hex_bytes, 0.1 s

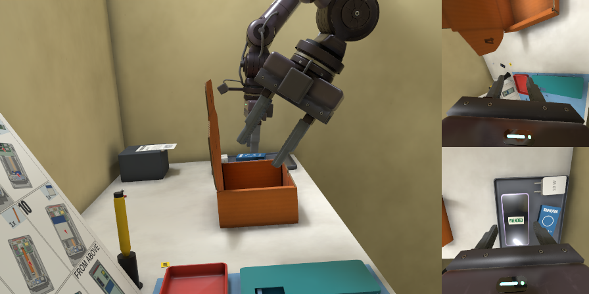R 66 215 1112, -14 99 -1, -4 0 100, 78. L 48 118 591, -59 81 1, 75 55 -36, 48. Base. Camera 278, -2 19 98, 100 8 0

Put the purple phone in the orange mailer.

7F180887B7FE8008114B88008008008008008008F4800800800
